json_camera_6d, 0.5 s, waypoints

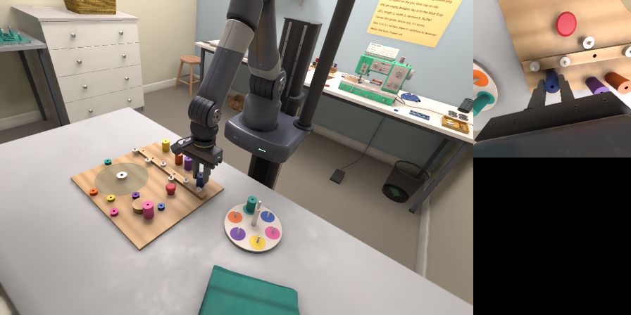R -111 61 753, -14 80 59, -85 -40 35, 27. Base. Camera 546, 14 -80 -58
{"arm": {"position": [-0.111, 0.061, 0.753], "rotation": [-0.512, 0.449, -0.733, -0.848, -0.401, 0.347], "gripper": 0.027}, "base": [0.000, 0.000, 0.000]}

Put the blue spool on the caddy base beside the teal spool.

{"arm": {"position": [-0.098, 0.035, 0.729], "rotation": [-0.489, 0.460, -0.741, -0.861, -0.390, 0.327], "gripper": 0.021}, "base": [0.000, 0.000, 0.000]}
